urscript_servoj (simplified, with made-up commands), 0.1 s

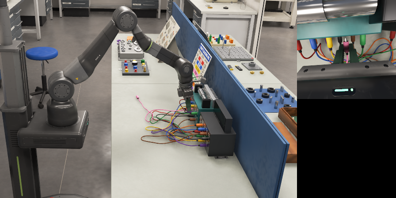R joints -14 51 70 -3 48 12, 686 87 947, 18 1 -98, 7 -100 0, 13. Torso joints 507. Base. Camera 420 -1662 1786, 3 91 -41, 100 -2 3
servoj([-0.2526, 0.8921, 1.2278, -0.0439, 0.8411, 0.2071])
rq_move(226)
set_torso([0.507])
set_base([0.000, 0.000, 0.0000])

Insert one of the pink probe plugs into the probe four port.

servoj([-0.2506, 0.9079, 1.1887, -0.0362, 0.8992, 0.1990])
rq_move(254)
set_base([0.000, 0.000, 0.0001])
